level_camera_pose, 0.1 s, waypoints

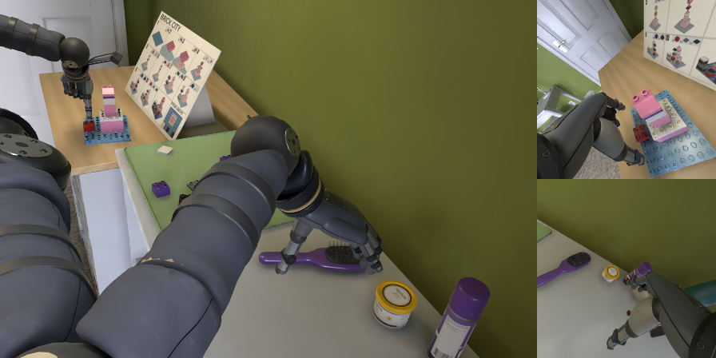R 114 441 466, 0 100 0, 96 0 28, 96, tips 15 -12 123, 21 106 124, 4 106 125, -13 107 122, -28 104 102. L -472 609 1217, 0 100 1, 40 0 -92, 62, tips 15 6 124, 15 -99 126, 6 -44 75, -10 -41 66, -21 -39 60. Base. Camera 1492, 5 56 83, 100 -9 0
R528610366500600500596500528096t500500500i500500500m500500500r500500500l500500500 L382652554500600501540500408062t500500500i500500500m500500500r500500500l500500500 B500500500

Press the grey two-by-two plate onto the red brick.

L382643554500600501540500408047t500488496i500509500
